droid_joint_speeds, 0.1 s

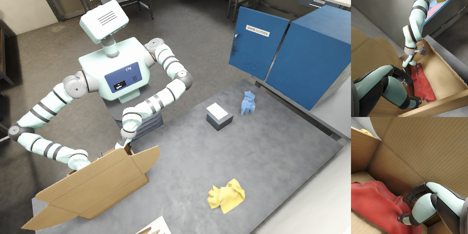R joints 25 81 -43 116 42 -43 78, 472 -336 67, 18 13 -97, 98 2 19, 36, tips 12 15 104, 18 64 105, 3 64 105. L joints 95 18 -76 87 94 -60 37, 416 -182 187, 0 0 -100, -31 95 0, 35, tips 12 -16 104, 18 -63 105, 3 -63 105. Torso joints 295. Base. Camera 884 -138 925, -54 28 -79, 54 84 -7

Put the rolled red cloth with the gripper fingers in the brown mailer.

[0.13, 0.04, -0.08, 0.00, 0.25, -0.11, -0.09, 0.47, 0.000, 0.018, 0.000, 0.000, -0.014, 0.000, 0.000, -0.024, 0.000, 0.00, 0.00, 0.00, 0.00, 0.00, 0.00, 0.00, 0.57, 0.000, 0.000, 0.000, 0.000, 0.000, 0.000, 0.000, 0.000, 0.000, 0.000, 0.000, 0.000, 0.00]
